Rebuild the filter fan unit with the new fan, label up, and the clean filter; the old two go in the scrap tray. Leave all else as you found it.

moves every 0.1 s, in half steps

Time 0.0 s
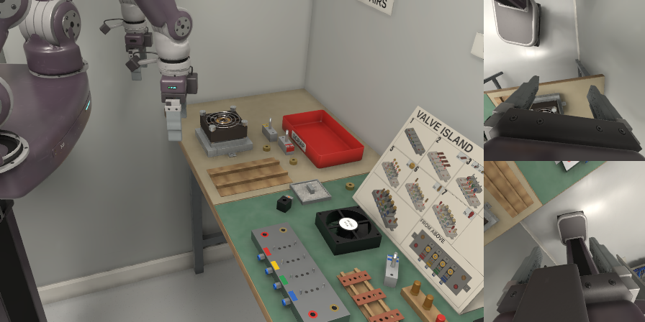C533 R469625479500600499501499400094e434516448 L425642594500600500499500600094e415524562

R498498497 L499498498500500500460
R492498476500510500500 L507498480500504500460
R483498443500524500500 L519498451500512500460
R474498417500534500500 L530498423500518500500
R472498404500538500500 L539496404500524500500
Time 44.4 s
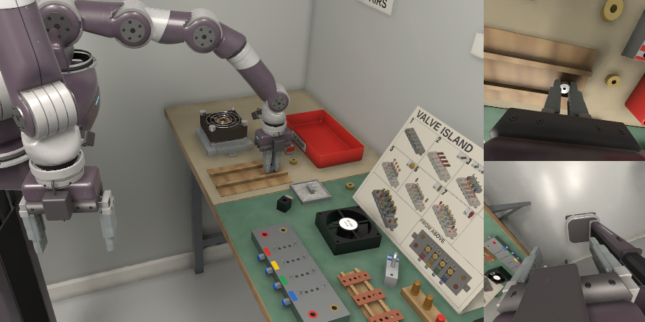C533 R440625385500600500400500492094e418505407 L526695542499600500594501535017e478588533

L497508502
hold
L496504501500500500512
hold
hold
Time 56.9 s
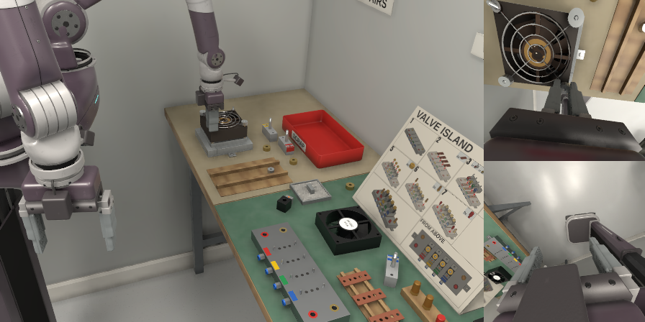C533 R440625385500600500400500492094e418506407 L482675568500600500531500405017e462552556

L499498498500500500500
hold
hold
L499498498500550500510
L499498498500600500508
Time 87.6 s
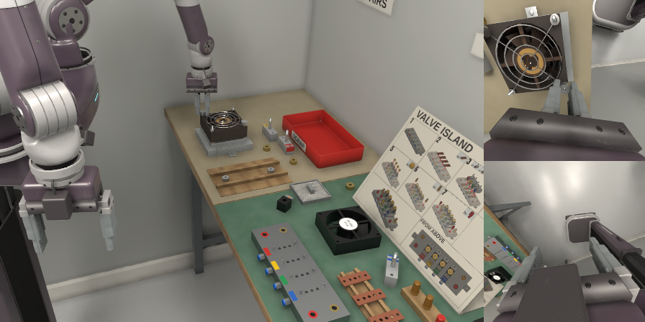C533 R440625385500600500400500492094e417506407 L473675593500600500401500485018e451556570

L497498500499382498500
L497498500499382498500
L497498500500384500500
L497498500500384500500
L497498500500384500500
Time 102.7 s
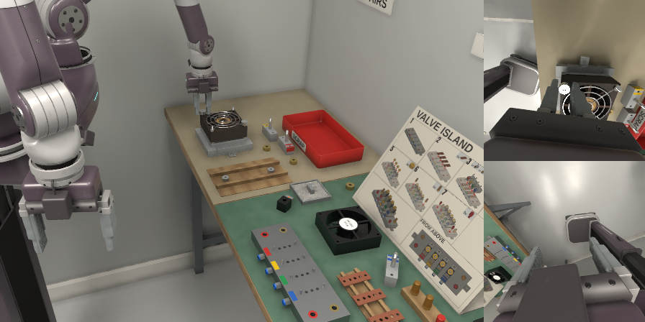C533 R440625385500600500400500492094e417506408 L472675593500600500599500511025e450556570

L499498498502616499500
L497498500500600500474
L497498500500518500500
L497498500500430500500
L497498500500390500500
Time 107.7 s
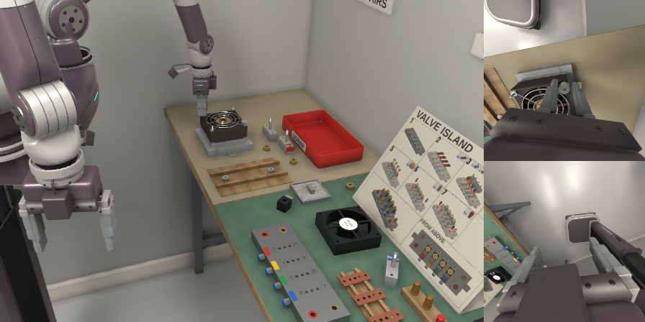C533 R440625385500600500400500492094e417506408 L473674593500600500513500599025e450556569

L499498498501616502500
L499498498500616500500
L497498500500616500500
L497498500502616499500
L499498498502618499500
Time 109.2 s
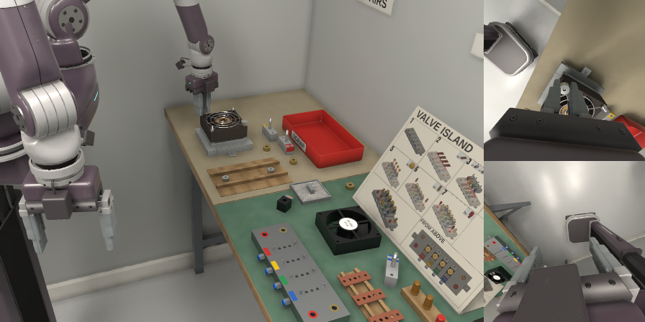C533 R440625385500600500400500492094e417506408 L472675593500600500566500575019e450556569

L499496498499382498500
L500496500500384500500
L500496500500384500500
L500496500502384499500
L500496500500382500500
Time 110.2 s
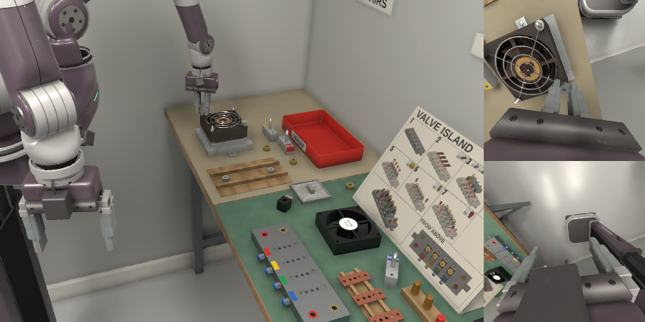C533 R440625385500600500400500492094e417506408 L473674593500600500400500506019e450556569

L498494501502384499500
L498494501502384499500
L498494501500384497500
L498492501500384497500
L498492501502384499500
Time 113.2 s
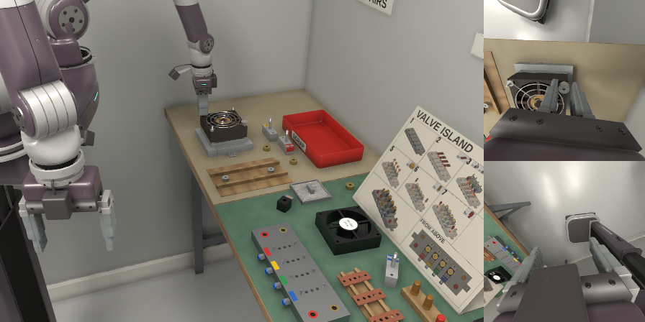C533 R440625385500600500400500492094e417506408 L473674593500600500491500600026e449556569

L499498498502616499500
L499498498503616500500
L497498500501616502500
L499498498500616500500
L499498498500616500500
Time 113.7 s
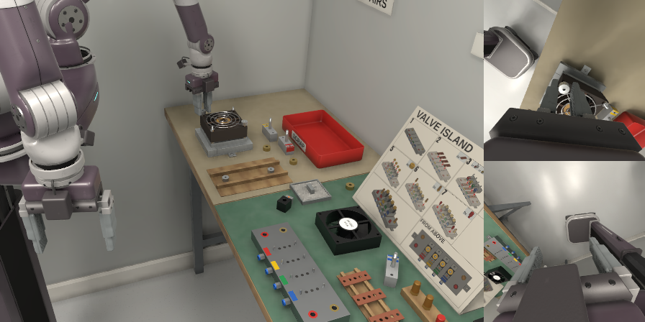C533 R440625385500600500400500492094e417506408 L473674593500600500585500553026e450556569

L497498500500616500500
L497498500500618500500
L499498498502618499500
L499500498502600499474
L499498498500516500500
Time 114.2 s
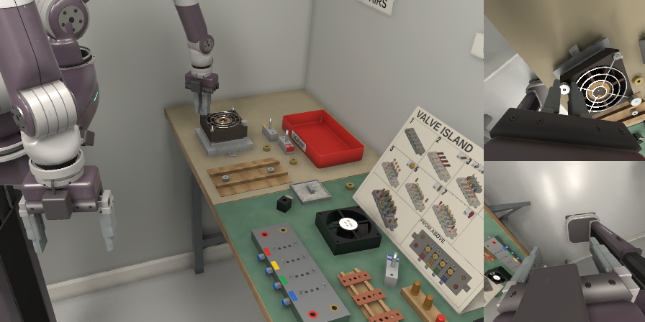C533 R440625385500600500400500492094e417506408 L473674593500600500592500460019e449556569

L499498498500430500500
L499498498500390500500
L499498498500384500500
L499498498500384500500
L499498498500382500500
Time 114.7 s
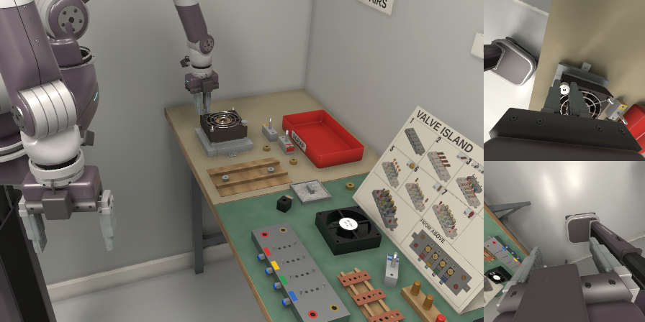C533 R440625385500600500400500492094e417506408 L472674593500600500581500558019e450556569

L499498498499384498500
L499498498499384498500
L500498500500384500500
L500498500500384500500
L500498500499382498500
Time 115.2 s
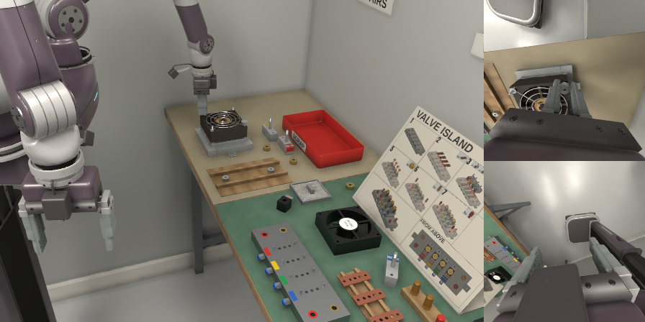C533 R440625385500600500400500492094e417506408 L472674593500600500483500599019e450556569

L500498500499384498500
L500498500500384500500
L500498500500384500500
L500498500500382497500
L500498500500384497500
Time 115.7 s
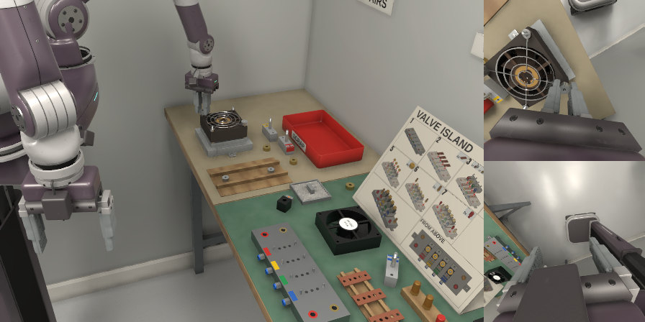C533 R440625385500600500400500492094e417506408 L473674593500600500404500528019e450556569

L498496501499384498500
L498496501499384498500
L498496501500384500500
L498496501502382499500
L498494501502382499500
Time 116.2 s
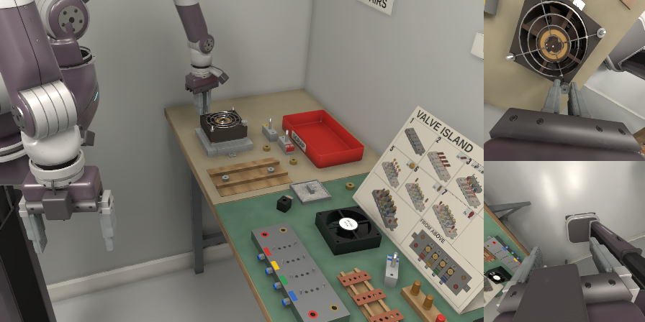C533 R440625385500600500400500492094e417506408 L473674593500600500432500426019e450555569

L497496500500384500500
L497496500500384500500
L499496498500384500500
L499496498500384500500
L499498498502392499500
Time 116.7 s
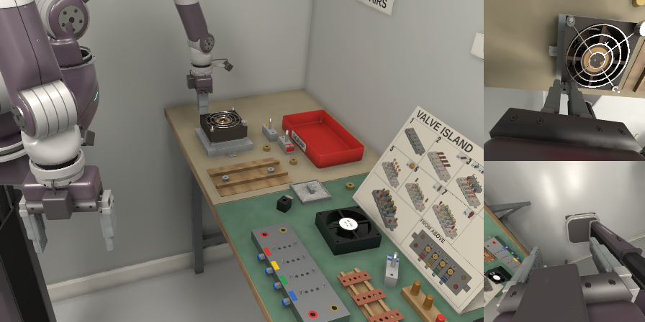C533 R440625385500600500400500492094e417506408 L473673593500600500535500406019e449555569

L497498500502432499500
L497498500500476500500
hold
hold
L499484498
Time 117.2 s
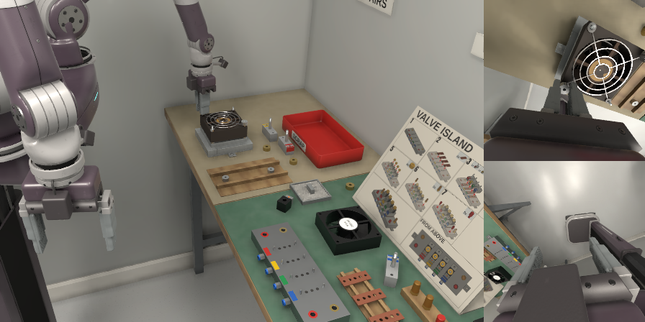C533 R440625385500600500400500492094e417506408 L473673593500600500553500415019e449555569

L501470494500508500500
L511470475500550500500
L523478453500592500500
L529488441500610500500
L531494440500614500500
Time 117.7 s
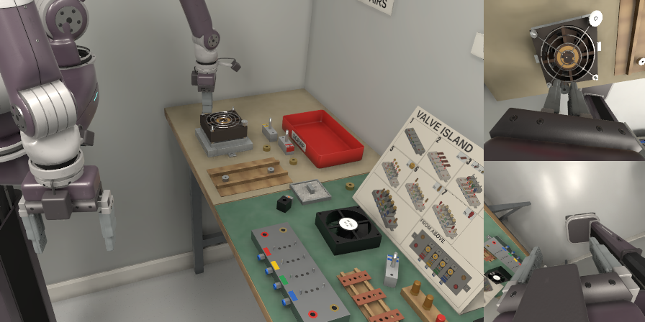C533 R440625385500600500400500492094e417506408 L478668583500600501487501401019e452549563

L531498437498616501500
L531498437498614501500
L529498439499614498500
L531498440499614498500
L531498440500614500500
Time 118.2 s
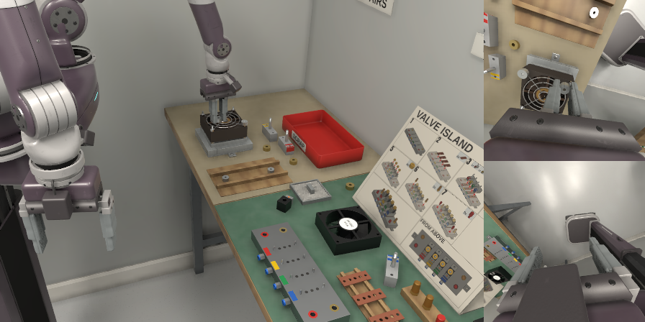C533 R440625385500600500400500492094e417506408 L487668566500600501406500467020e459548552

L529498439500614500500
L531498437498614501500
L532498439498614501500
L531500440500614500500
L528502440499614498500
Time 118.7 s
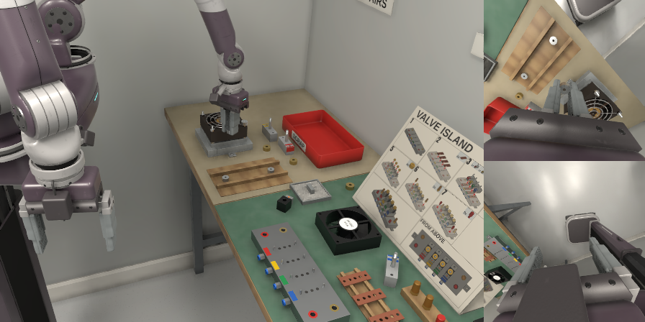C533 R440625385500600500400500492094e417506408 L496668549500600501428499569019e465549540

L529508441499614498500
L529516444500614500500
L525530449500616500500
L521542457500616500500
L514554472500614500500
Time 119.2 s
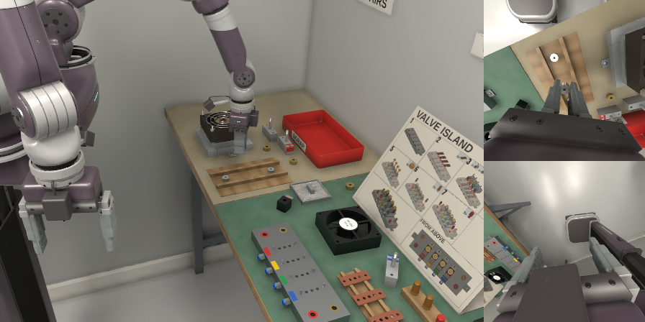C533 R440625385500600500400500492094e417506408 L504676536499600500529500596019e470556531

L507562485499614498500
L501564494499614498500
L498564501500606497500
L497554502500572497500
L497542502502536499500
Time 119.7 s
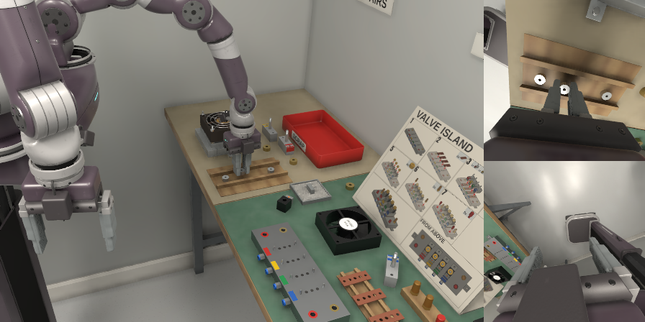C533 R440625385500600500400500492094e417506408 L504693535500600500592500539019e473573530

L498526501502514499500
L497512500
hold
L498502501500500500511
hold
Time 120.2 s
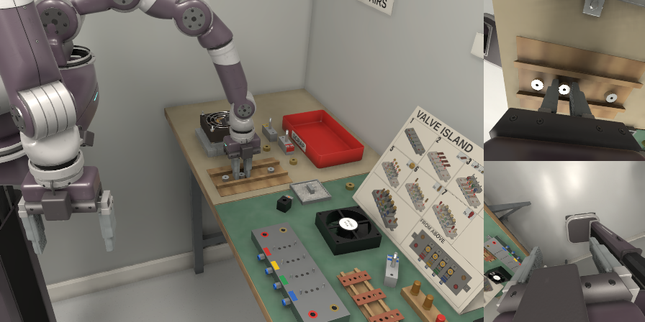C533 R440625385500600500400500492094e417506408 L504696535500600501594500535030e473576529

hold
hold
L496496501
hold
hold
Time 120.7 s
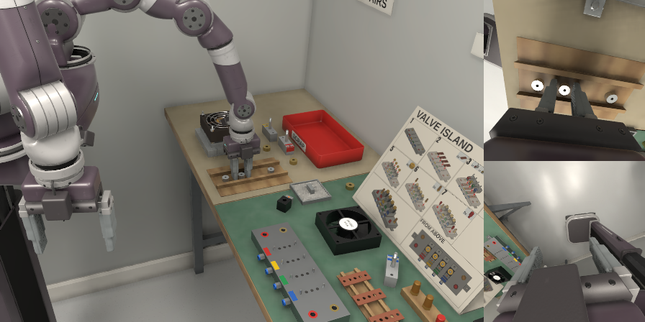C533 R440625385500600500400500492094e417506408 L504696535500600500594500535030e473576529

hold
hold
L500486500
L500468500500504500500
L497438500500522500500
L498410504500542500500
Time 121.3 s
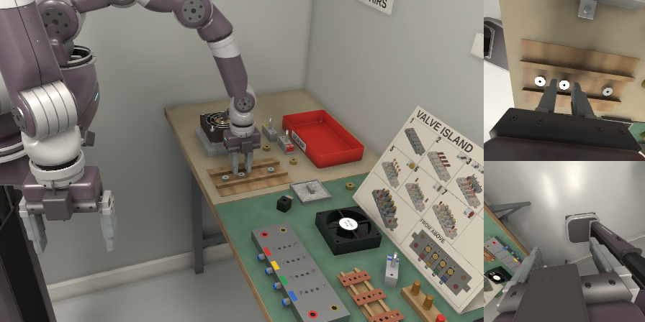C533 R440625385500600500400500492094e417506408 L504689535500600501596500528030e473569529

L499400526500554500500
L498410551500562503500
L501436579500564503500
L505464601500564500500
L506484612500564500500
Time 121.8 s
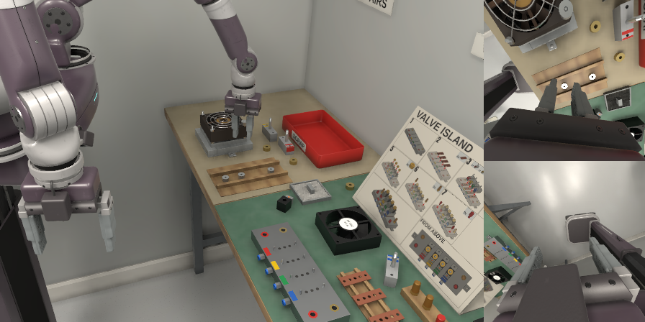C533 R440625385500600500400500492094e417506408 L505669551501600500596499472030e468554539

L502496615501564502500
L503506612503564500500
L502514600502560499500
L501526562502538499500
L500532520
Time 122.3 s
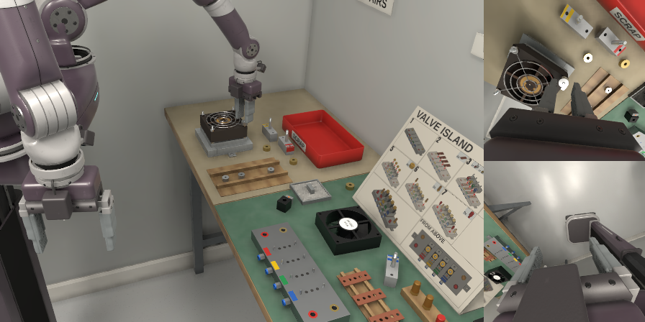C533 R440625386500600500400500492094e417506408 L506672577500600499569500427030e466563555

L498522501
L499506498502500499470
hold
hold
hold
hold
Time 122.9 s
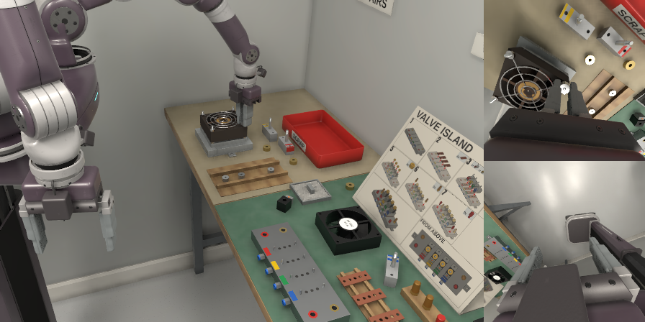C533 R440625385500600500400500492094e417506408 L506675577500600500568500427017e466566555

hold
L497498500500450500500
L497498500500400500500
L497498500500386500500
L497498500500384500500
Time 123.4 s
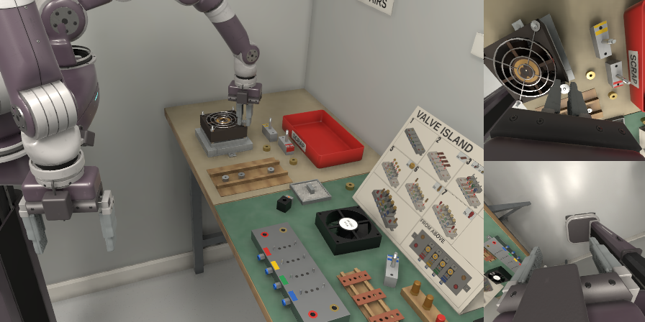C533 R440625385500600500400500492094e417506408 L506675577500600500599500488017e466566555

L497498500500382500500
L497498500499382498500
L497498500499384498500
L496498501499384498500
L494498499500384500500
